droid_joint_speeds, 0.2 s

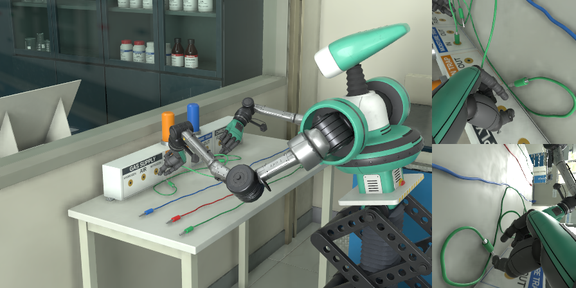R joints 72 24 -37 52 93 -84 -129, 676 -130 821, 51 39 -76, -60 80 0, 15, tips 15 25 124, 15 68 126, 6 44 75, -10 40 66, -22 39 60. L joints 61 29 -29 79 53 -73 -87, 702 214 833, 63 26 -73, -3 95 32, 8, tips 15 -31 124, 16 -63 125, 6 -43 74, -10 -40 66, -21 -39 60. Torso joints 166. Base. Camera -616 1866 1574, 53 -80 -29, -83 -55 0

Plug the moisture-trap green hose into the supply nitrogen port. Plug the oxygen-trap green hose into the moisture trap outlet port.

[0.00, 0.00, 0.00, -0.01, 0.00, 0.00, -0.01, 0.84, 0.000, 0.000, 0.000, 0.000, 0.000, 0.000, 0.000, 0.000, 0.000, 0.000, 0.000, 0.000, 0.000, 0.000, 0.000, -0.05, 0.07, 0.17, -0.07, 0.51, -0.11, -0.46, 0.84, 0.000, 0.000, 0.000, -0.005, -0.001, 0.000, 0.000, 0.000, 0.000, 0.000, 0.000, 0.000, 0.000, 0.000, 0.000, 0.000, 0.000, 0.000, 0.00]
